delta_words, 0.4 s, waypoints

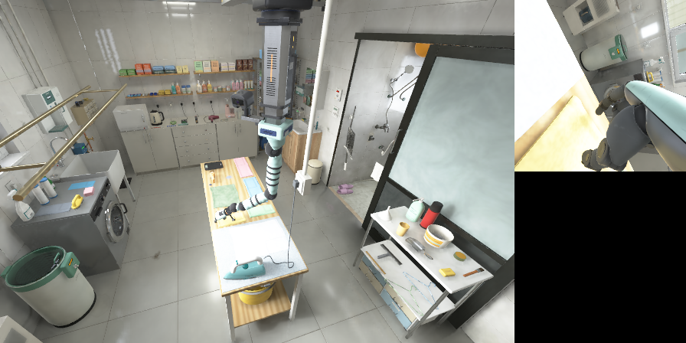R -316 1380 1351, -17 86 47, -94 0 -34, 38, tips 15 10 125, 24 82 125, 5 44 75, -11 40 66, -27 38 60. Base. Camera 2216, 0 55 84, 100 0 0

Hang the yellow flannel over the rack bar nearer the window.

R right 1 down 20 away 1 tipaway 0 close 1t500500500i500500500m500500500r500500501l500501500 B500500500
